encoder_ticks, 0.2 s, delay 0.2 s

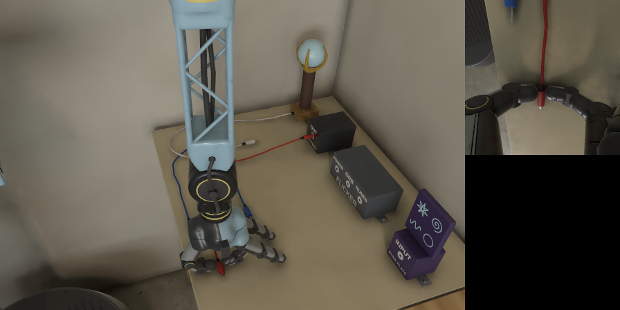R joints 30 55 0 125 -3 -1 -13, 475 -237 3, 2 0 -100, 97 -23 2, 10, tips 0 -19 157, 30 125 157, 0 14 160, -30 125 157. Torso joints 628. Base. Camera 258 -677 757, 37 65 -67, 86 -50 -1
2392,2672,2052,3475,2010,2036,1897,10,0,-19,157,30,125,157,0,14,160,-30,125,157,628,0,0,2048

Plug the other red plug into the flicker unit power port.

2389,2652,2053,3481,2009,2049,1897,0,0,-10,152,30,120,162,0,-2,150,-30,121,161,628,0,0,2048
